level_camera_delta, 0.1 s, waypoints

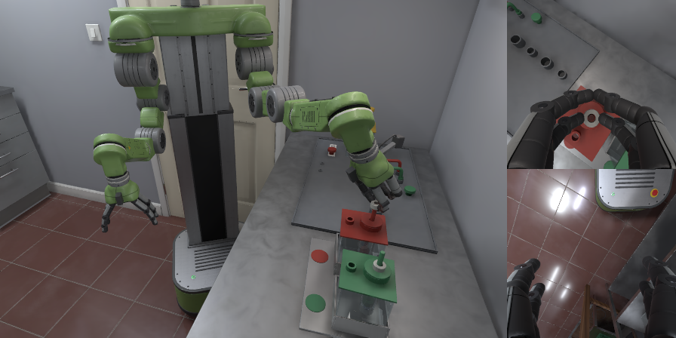R -394 625 724, 0 100 0, 98 0 21, 126, tips 18 -74 147, 18 74 147, -18 74 147, -18 -74 147. L 298 428 571, 48 87 14, 30 -1 -95, 0, tips 19 9 144, 18 -5 142, -18 -16 146, -18 17 147. Base. Camera 1454, -1 52 86, 100 1 0

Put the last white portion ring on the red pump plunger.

R500499500500500500500 L500502500501500500501t500500500i500500500m500513495r500487495 B500500500
